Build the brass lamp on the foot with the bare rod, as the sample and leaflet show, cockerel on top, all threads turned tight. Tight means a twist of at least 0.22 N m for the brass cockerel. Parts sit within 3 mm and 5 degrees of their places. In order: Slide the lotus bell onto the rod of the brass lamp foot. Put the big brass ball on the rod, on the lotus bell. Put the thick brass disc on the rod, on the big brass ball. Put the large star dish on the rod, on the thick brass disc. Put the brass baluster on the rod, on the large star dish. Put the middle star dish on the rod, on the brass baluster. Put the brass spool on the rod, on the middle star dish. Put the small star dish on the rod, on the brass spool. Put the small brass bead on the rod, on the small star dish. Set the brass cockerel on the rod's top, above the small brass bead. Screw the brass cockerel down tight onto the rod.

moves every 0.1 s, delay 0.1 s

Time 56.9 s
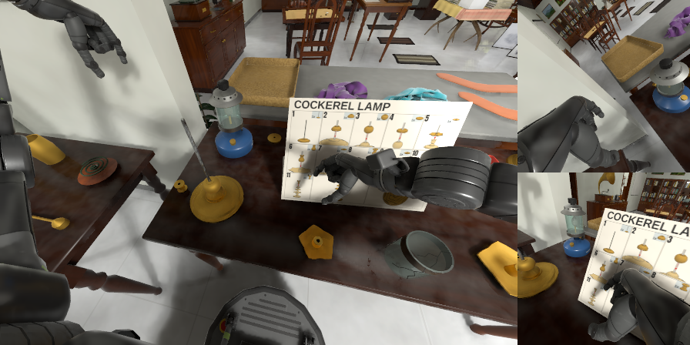C552 R539594309450586498495500600045t515505624i515588625m506543574r490540566l479539559e630549240 L407540367500600500479500402044t515494625i515412626m506456574r490460566l478461560e389549293

R559501490500497500500
R559502490500497500500
R559502490500497499500
R558502490500497499500
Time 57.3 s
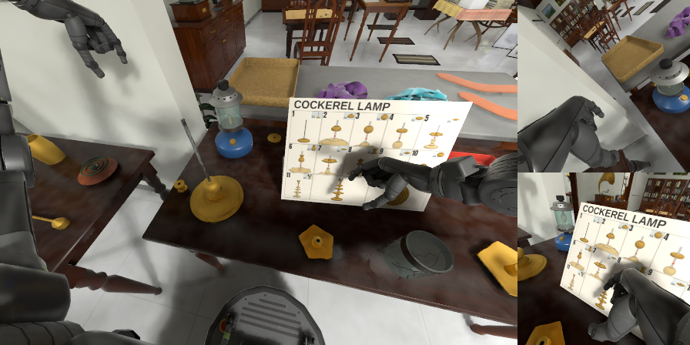C552 R562595306449586496492499600045t515505624i515588625m506543574r490540566l479539559e635551219 L407540367500600500479500402044t515494625i515412626m506456574r490460566l478461560e389549293

R557501490500497499500
R558502490500497500500
R558502489500497500500
R559502489500497500500
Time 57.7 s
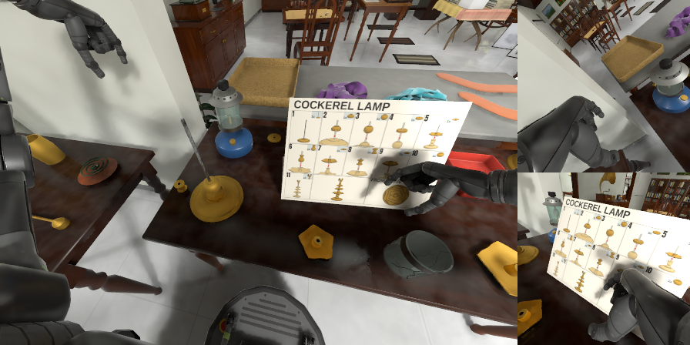C552 R585596302450586494488500599045t515506624i515588625m506543574r490540566l479539559e636553206 L407540367500600500479500402044t515494625i515412626m506456574r490460566l478461560e389549294

R557502489500497499500
R557503489500497499500
R557504488500497500500
R558503488500497500500
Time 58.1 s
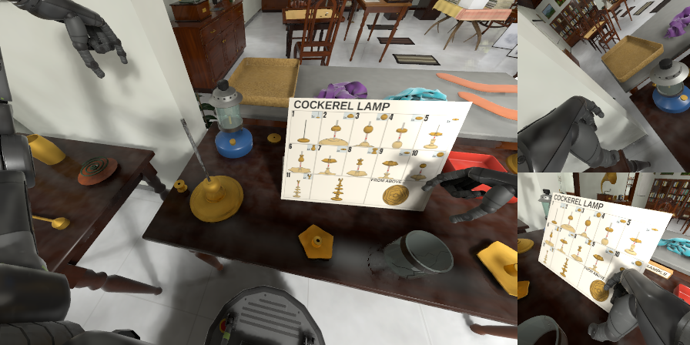C552 R607597298450587493485500599045t515505624i515588625m506543574r490540566l479539559e635553200 L407540367500600500479500402044t515494625i515412626m506456574r490460566l478461560e389549294

R557504487
R557504487500498499500
R556505487500497499500
R554505487e503498519
